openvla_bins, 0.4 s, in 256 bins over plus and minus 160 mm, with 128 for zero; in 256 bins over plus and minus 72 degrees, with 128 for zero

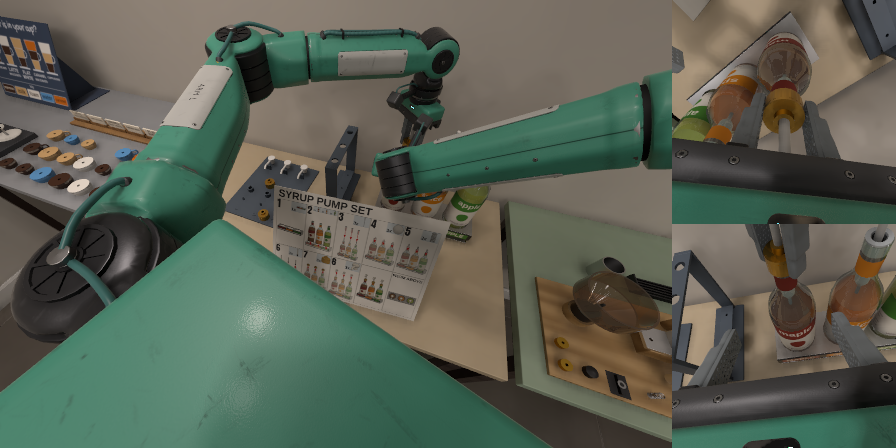R 160 -142 595, 26 -28 93, 95 26 -18, 90. L 197 -215 644, 1 58 81, -41 -74 54, 36. Base. Head 35 54. Camera 694, 0 -58 -82

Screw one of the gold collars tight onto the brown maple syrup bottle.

128 128 128 128 128 128 209 128 128 128 128 128 128 119 128 128 128 128 128
